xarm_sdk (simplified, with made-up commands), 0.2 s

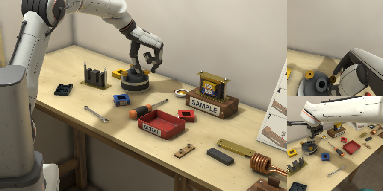R 643 -423 86, 1 -1 -100, 24 -97 1, 18, tips 21 39 176, 22 95 178, 9 61 105, -14 57 93, -30 55 85. Base. Camera -1066 -263 799, 90 -8 -43, -8 -100 1
arm.set_servo_cartesian([642.9, -422.5, 86.4, 179.5, -0.5, 13.9])
arm.set_gripper_position(112)
arm.move_thumb(21.0, 38.7, 176.5)
arm.move_index(21.6, 94.5, 178.4)
arm.move_middle(9.2, 61.4, 104.8)
arm.move_ring(-13.7, 57.3, 93.4)
arm.move_little(-30.0, 55.4, 84.5)
base.move(0.0, 0.0, 0.0)

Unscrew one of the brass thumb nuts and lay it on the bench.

arm.set_servo_cartesian([643.0, -422.5, 86.3, 179.5, -0.4, 14.0])
arm.set_gripper_position(67)
arm.move_thumb(21.0, 43.7, 176.5)
arm.move_index(21.6, 88.4, 178.4)
arm.move_middle(9.1, 61.6, 105.0)
arm.move_ring(-13.7, 57.3, 93.0)
arm.move_little(-30.4, 55.4, 84.6)
